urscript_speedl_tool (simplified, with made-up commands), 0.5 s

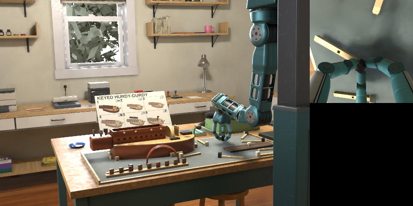R 345 460 1833, 7 97 21, -29 22 -93, 17, tips 0 -16 152, 15 9 152, -14 8 152. Base. Camera 503, 0 14 99, 100 3 0

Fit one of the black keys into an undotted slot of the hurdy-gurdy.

speedl(in_tool([-0.013, -0.017, -0.187, 0.00, 0.00, 0.00]), a=5)
rq_move(252)
set_thumb([0.000, 0.000, 0.000])
set_index([0.000, 0.000, 0.000])
set_middle([0.000, 0.000, 0.000])
set_base([0.000, 0.000, 0.000])
